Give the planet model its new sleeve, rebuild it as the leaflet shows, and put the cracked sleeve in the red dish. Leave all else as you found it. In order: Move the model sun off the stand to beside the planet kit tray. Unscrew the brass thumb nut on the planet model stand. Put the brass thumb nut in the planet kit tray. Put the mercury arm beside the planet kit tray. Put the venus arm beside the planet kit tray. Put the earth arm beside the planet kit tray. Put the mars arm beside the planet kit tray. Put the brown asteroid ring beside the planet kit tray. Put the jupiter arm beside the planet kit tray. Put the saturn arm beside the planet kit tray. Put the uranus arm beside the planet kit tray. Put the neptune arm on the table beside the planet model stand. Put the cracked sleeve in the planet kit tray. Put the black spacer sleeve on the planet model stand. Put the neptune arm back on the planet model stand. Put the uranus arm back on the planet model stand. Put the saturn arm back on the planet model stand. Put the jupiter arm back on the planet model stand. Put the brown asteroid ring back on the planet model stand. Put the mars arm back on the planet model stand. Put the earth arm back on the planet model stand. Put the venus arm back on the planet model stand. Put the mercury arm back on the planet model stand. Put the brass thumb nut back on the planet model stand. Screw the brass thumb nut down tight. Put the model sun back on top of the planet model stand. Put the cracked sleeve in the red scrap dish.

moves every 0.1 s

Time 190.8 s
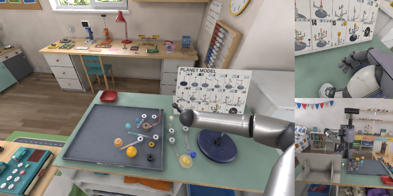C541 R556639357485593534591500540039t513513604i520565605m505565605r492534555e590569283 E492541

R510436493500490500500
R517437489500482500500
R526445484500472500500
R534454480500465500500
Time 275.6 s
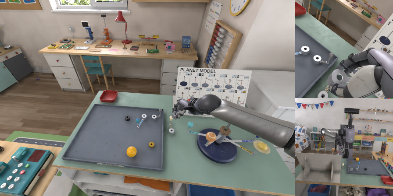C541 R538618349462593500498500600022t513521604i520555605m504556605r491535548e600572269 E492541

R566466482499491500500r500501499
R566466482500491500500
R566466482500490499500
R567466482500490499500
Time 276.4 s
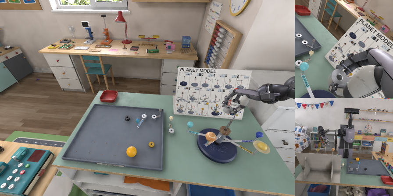C541 R584595336463593491476499597022t513521604i520555605m504556605r491536547e608581249 E492541

R534489491500495499500
R517495496
hold
R500499499
hold
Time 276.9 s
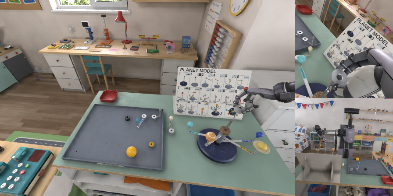C541 R591594335464593490473500596022t513521604i520555605m504556605r491536547e609581249 E492541

hold
R499508500
R499517500
R500524500
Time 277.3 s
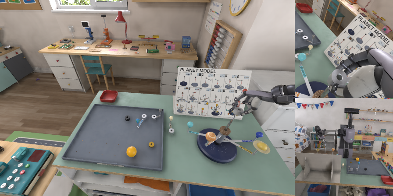C541 R591597335464593490473500596022t513521604i520555605m504556605r491536547e609582248 E492541

R500525500
R499526500
R498527500
R499533499
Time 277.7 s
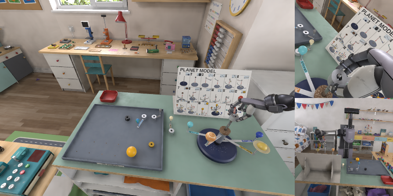C541 R591607335464593490473500596022t513521604i520555605m504556605r491536547e609584246 E492541

R499539499
R500540499
R500537500t501521493i498487496m501490497
R500528500
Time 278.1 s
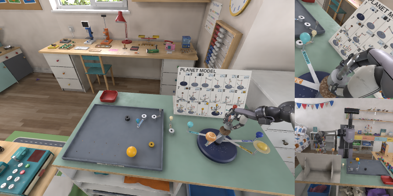C541 R591621335464593490473500596022t513521604i520556605m505556605r491536547e609586244 E492541

R500520499
R500510499
hold
hold
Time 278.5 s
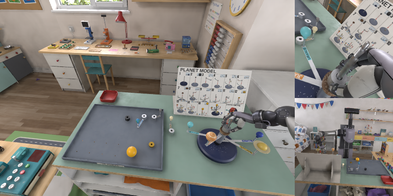C541 R591625335464593490473500596022t513521604i520556606m506557605r491536547e609587243 E492541

hold
Rt500511497i499494498m500495498
Rt500499500i500499500m500499500
Rt500498500i500502500m500501500
Rt500497500i500503500m500503500
Rt500497500i500504500m500504500
Rt500493500i499508500m500508500r500499502
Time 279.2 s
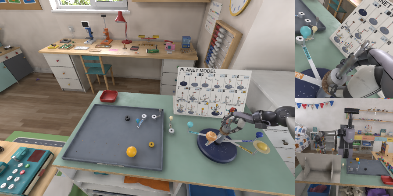C541 R591625335464593490473500596029t513518604i521559606m506560605r491536547e609587243 E492541

R498499500t500495501m500506500r500498505
Rt500496500r500498506
Ri500501499r500499505
Rr500499504
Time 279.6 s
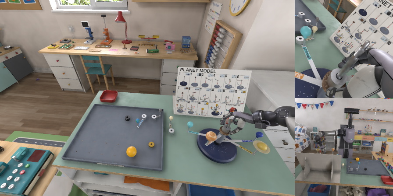C541 R591625335464593490473500596040t512513604i520566606m506566605r491534553e609587243 E492541

R499491500
R499477500
R499460500
R499448500
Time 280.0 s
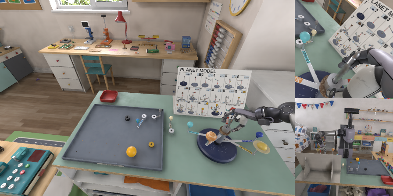C541 R591618335464593490473500596040t512513604i520565605m506566605r491533555e609586244 E492541

R499441500
R498438500
R487450505499499500500
R468473513499498500500
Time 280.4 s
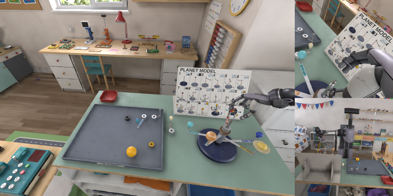C541 R590598335464593490473500596040t512513604i520565605m506566605r491533555e609582248 E492541

R450498521500496500500
R439517526500496500500
R435527528500496500500
R434532528500496500500
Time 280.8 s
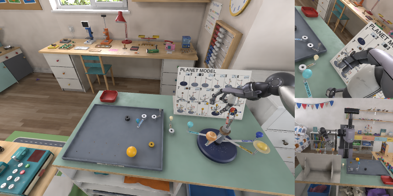C541 R571601344465593488468501595040t512513604i520565605m506566605r491533555e606576256 E492541

R434533528501496501500e485488536
R434534528501496501500e481491540
R434534529501496501500e476494544
R434533529501496500500
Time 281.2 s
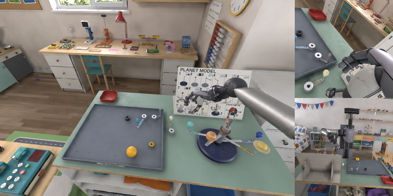C541 R548613354465593486463501593040t512513604i520565605m506566605r491533555e600572270 E492541

R434533528501496500500
R435533528500496500500
R435533528500496500500
R435533528501496500500
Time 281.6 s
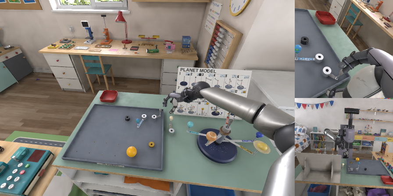C541 R525624364466593483458501591040t512513604i520565605m506566605r491533555e586571287 E492541

R435533528501496500500
R437535527501496500500
R448537522501497501500
R466538514
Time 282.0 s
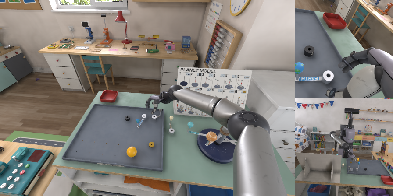C541 R503637373467593481453501588040t512513604i520565605m506566605r491533555e566578300 E492541

R484531506
R495518502501500500500e492514502
Re498507500
hold
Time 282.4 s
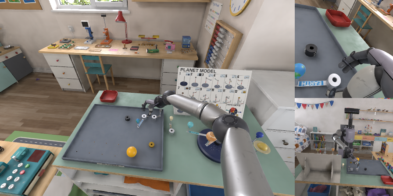C541 R499645375467592482453500588040t512513604i520565605m506566605r491533555e561584302 E492541

R499500499
hold
R498504502
R495512507
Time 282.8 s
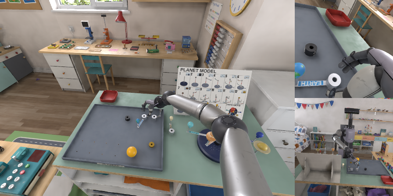C541 R499646376467593482453500588040t512513604i520565605m506566605r491533555e561584302 E492541

R493520510
R493523510
R494523507
R497521503
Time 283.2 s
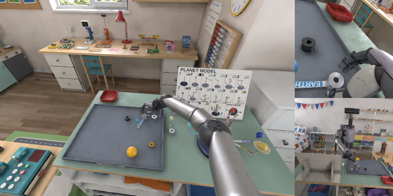C541 R496655379467592481452501588040t512513604i520565605m506566605r491533555e553591303 E492541

R498515501
R499508500
hold
hold
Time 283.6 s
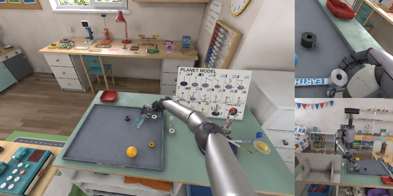C541 R496658380467593482453500588040t512513604i520565605m506566605r491533555e550594303 E492541

hold
Rt500505501i500496501m500495500
hold
Rt500505500i500496500m500495500
Rt500505500i500494500m500494500
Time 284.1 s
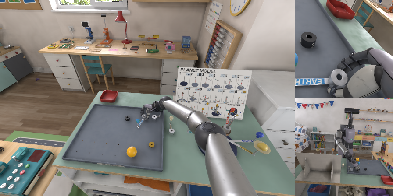C541 R496658380467593482453500588031t513518605i520561605m506561605r491533555e550594303 E492541

Rt500506500i500494500m500495500
Ri500495500m500494500
Rt500499500i500494500m500499500
Rt500506498i500497499m500497498
Rt501515496i499493498m499493497r500501499
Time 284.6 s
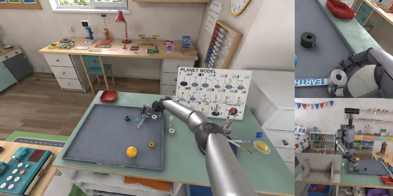C541 R496658380467593482453500588025t513518605i520556606m506557606r491533555e550594303 E492541

Rt502524493i498491497m499490496r500500497
R500491499t502525492i498489497m499489496
R500477499r500500498
R502461498m500488496r500500498
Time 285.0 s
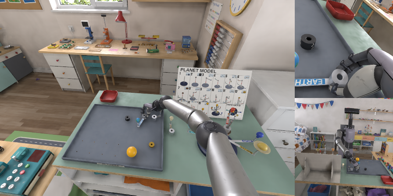C541 R496655380467593482453500588022t513522604i520556605m505557605r491534552e552592303 E492541

R505449495r500500498e523471499
R517445490500498500500i499488496r500500498e533468494
R531448484500497500500e543469486
R546456477500495500500r500501498e551473479
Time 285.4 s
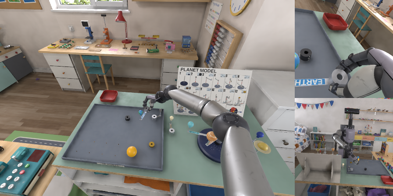C541 R502637377467593482451500587022t512522605i520555605m505557605r491534550e563581301 E492541

R555463472500495500500e554480474
R559467470500494500500e553488469
R561469470500494500500r500501498
R561469470499494500500
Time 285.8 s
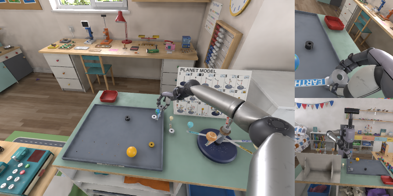C541 R522625367468593480446499584022t512521605i520555605m506557605r491535548e582575291 E492541

R561470470499494500500
R560469469499494500500
R561469469500494500500
R561469470500494500500
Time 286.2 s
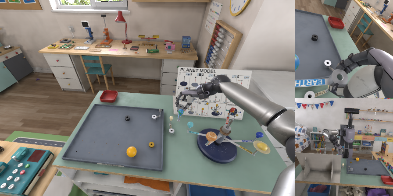C541 R544614357470593478440500580022t512521605i520555605m506557605r491535547e595573278 E492541

R561469470500494500500
R561469470499494500500
R561469470499494500500
R561470470499494500500
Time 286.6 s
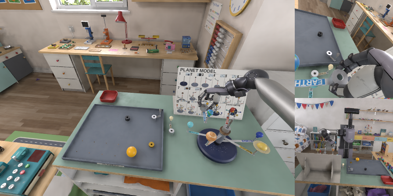C541 R567604346471593476435500576022t512521605i520555605m506557605r491535547e601573268 E492541

R561470470500494499500
R555474473500495499500
R545482477500495500500
R530491484
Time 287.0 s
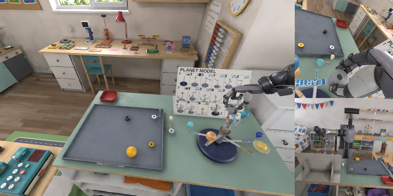C541 R587595337473593475431499572022t512521605i520555605m506557605r491535547e604573263 E492541

R515496492
Rt504523492r500501500
hold
hold
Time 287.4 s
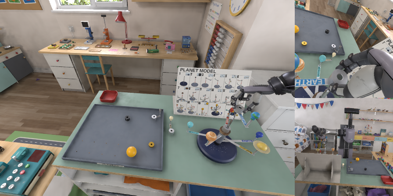C541 R591594335473593474429499571022t513521605i520555605m506557605r491536547e604573262 E492541

R499509499
R499518499
R499526499
R499527499
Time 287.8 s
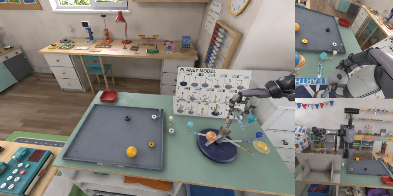C541 R591599335473593474429500571022t514521605i520555605m506557605r491536547e604574261 E492541

R499530499
R499532500
R499536499
R499537499
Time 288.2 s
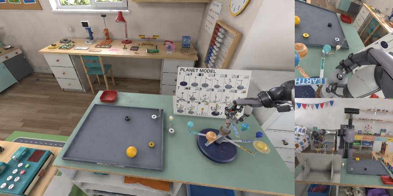C541 R591611335473593474429500571022t514521605i520555605m506557605r491536547e605577260 E492541

R499531499
R499522499
R499511499
Rt501523492
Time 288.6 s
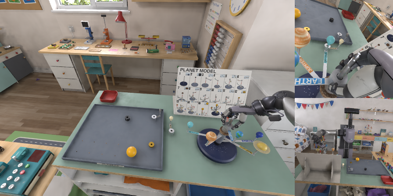C541 R591620335473593474429500571022t514522605i520556605m506557605r491536547e605579259 E492541

hold
hold
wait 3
Rt501512497i499494498m500494498
Rt501500500i500499500m500499500
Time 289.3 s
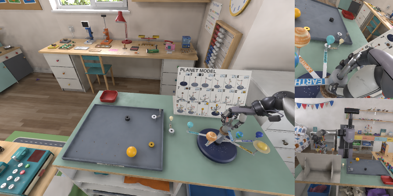C541 R591620335473593474429499571024t513520605i521556605m506558606r491536547e605579259 E492541

Rt500498500i500502500m500501500
Rt500497500i500503500m500503500
Rt500497500i500504500m500504500
Rt500493500i500508500m500508500r500499502
Rt500494500m500506500r500498505
Rt500496500i499505500r500498506
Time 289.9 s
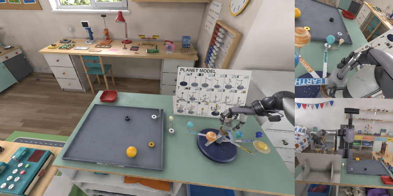C541 R591621335473593474429500571037t513514605i521564606m506565606r491535549e605579259 E492541

Rr500499505
Rr500499504
R499491500
R499476500
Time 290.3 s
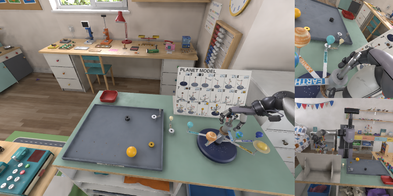C541 R591620335473593474429500571040t513513605i520566605m506566606r491534555e605579259 E492541

R499459500
R499447499e499494505
R496444500500502499500
R491447501500507498500
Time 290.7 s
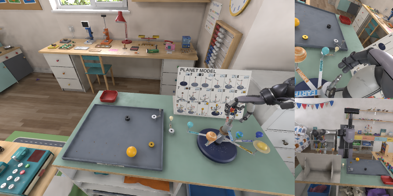C541 R591603335473593474430500571040t513513605i520566605m506566606r491533555e605576260 E492541

R482465504501516497500
R470495507503527495500
R460520509504536493500
R454532510504540493500
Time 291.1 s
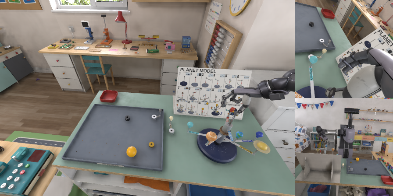C541 R582598338473595484453502588040t513513605i520566605m506566606r491533555e607578254 E492541

R451534510503541492500
R450535511503541492500
R450536511502541492500
R450535512501541492500
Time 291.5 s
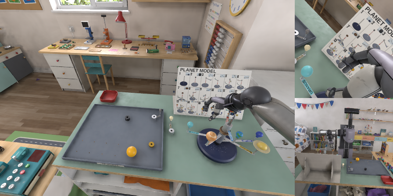C541 R565611342480598499503502600040t513513605i520566605m506566606r491533555e608580253 E492541

R451535513499541492500
R452535514499541492500
R452535514498542493500e456486572
R452534514497542493500e444492573
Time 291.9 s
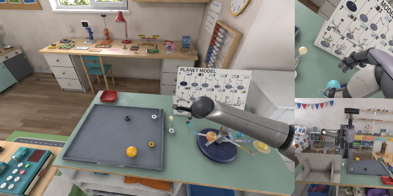C541 R548624347491599504551501586040t513513605i520566605m506566606r491533555e597573274 E492541

R453536513496540494500e435501568
R456539512495537494500e431509558
R466540509496529496500e441516542
R478539505498518497500e461517524
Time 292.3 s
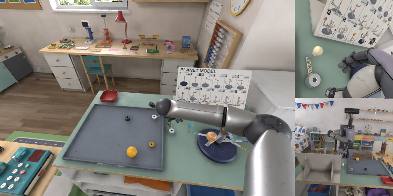C541 R534638351499600500584500554040t513513605i520566605m506566606r491533555e575576296 E492541

R490531501499509499500e480514511
R497518499500503500500e491509505
Re500504500
hold
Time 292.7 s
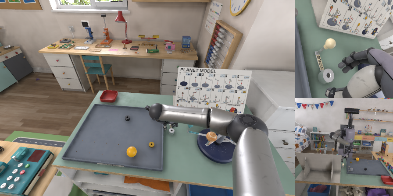C541 R531647352500600500588500547040t513513605i520566605m506566606r491533555e569579299 E492541

hold
R504507502
R509516505
R512523505
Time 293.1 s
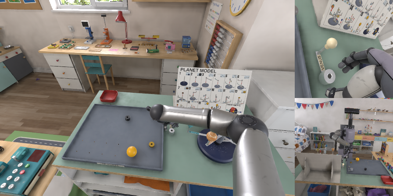C541 R533649353500600500588500548040t513513605i520566605m506566606r491533555e569580299 E492541

R510524504
R506522502
R501519501
R499511500
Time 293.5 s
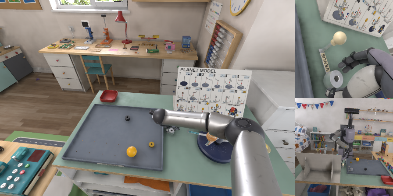C541 R535657354500600500588500548040t513513605i520566605m506566606r491533555e569584299 E492541

R499505499
hold
hold
hold
Rt500505500i500495500m500495500
